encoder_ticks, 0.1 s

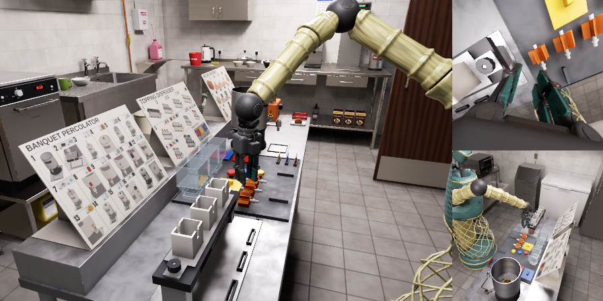R joints 125 20 39 98 -56 -54 100, 765 -77 152, 0 0 -100, -75 -66 0, 32. Torso joints 616. Base. Camera 642 829 614, 19 -91 -38, -98 -21 0
3471,2272,2495,3167,1416,1432,3191,32,616,0,0,2048

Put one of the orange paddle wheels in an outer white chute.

3462,2294,2505,3188,1383,1430,3103,32,615,0,0,2048
